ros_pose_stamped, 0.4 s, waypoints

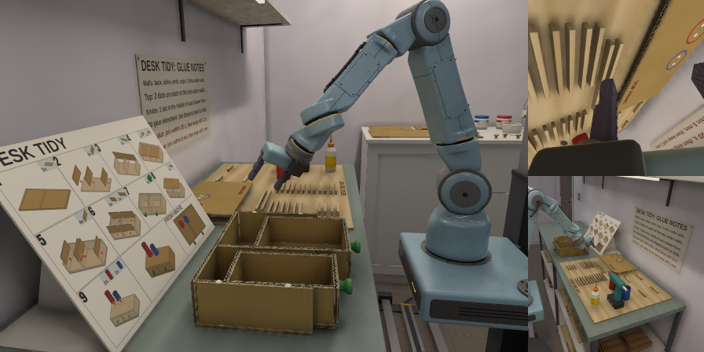R 516 116 947, 56 -11 -82, 75 47 45, 62. Base. Camera 381 976 1205, 18 -95 -26, -98 -18 -3
pose: {position: {x: 0.5161, y: 0.1159, z: 0.9470}, orientation: {x: 0.501, y: 0.812, z: 0.107, w: 0.279}}
gripper: {position: 0.0625}
base: {forward: 0.0000, left: 0.0000, turn_left: 0.000}

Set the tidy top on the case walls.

pose: {position: {x: 0.5984, y: 0.0336, z: 0.9300}, orientation: {x: 0.670, y: 0.715, z: 0.134, w: 0.147}}
base: {forward: 0.0000, left: -0.0001, turn_left: 0.000}
